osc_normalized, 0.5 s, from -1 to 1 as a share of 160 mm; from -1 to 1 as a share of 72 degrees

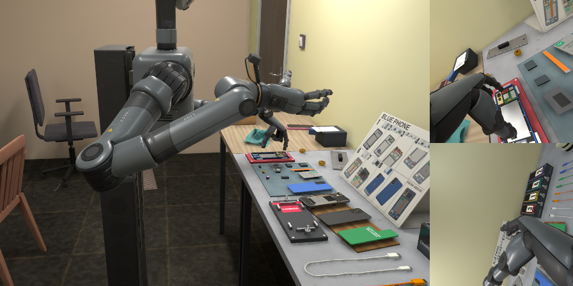R 433 -251 432, 61 77 17, 76 -51 -42, 96, tips 17 -13 122, 29 106 123, 6 107 125, -18 107 121. L 473 363 60, -15 -5 -99, -95 -28 16, 55, tips 17 3 124, 28 -95 125, 6 -44 75, -13 -40 66. Base. Camera 161 -1278 610, 3 95 -31, 100 -3 1

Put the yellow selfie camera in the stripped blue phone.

[0.000, 0.000, 0.000, 0.000, 0.000, 0.000, -1.00, 0.000, 0.000, 0.000, 0.000, 0.000, 0.000, 0.000, 0.000, 0.000, 0.000, 0.000, 0.000, -0.030, -0.078, 0.002, 0.003, -0.006, 0.016, 0.30, 0.000, -0.089, -0.080, -0.011, 0.109, -0.091, 0.000, 0.000, 0.000, 0.000, 0.000, 0.000, -0.001, 0.000, 0.001]
